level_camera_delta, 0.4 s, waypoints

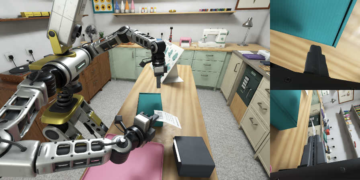R 74 373 409, 60 15 78, 13 -99 9, 0. L 124 362 657, 6 99 -11, 8 10 99, 0. Base. Camera 514, -1 51 86, 100 2 0

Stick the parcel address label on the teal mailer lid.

R467500652500502508499 L500500500 B500500500
